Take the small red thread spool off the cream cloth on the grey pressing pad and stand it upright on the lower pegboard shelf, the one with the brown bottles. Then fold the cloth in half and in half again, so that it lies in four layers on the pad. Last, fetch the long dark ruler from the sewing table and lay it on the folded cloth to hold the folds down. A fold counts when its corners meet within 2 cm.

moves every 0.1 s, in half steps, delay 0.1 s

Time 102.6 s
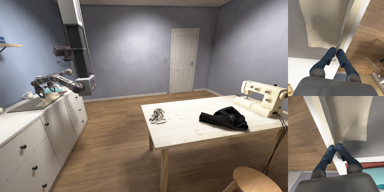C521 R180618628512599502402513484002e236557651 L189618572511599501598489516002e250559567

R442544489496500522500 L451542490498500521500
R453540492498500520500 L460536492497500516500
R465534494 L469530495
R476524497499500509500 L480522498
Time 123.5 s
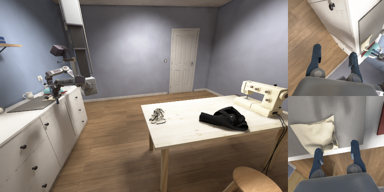C521 R173613636500600499481501598072e219544669 L265610529452582531432443547072e352556513

R499494498
R499498498500500500500 L502500499
R500500500
hold
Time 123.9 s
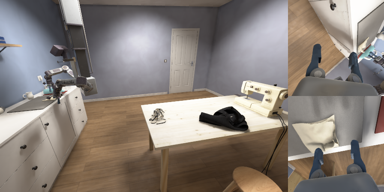C521 R173612635500600500481500598072e219544668 L266609529451582530430442543072e353557513

hold
hold
hold
R499500498500498500494
R497502499499492498487
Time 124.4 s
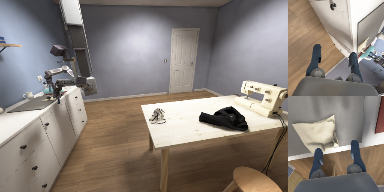C521 R173612636500600500481500598072e219544668 L266609529451582530430442543072e353557513

R497504497497482497500
R496506495496472495487
R496506493494462494500
R495508491493456492493
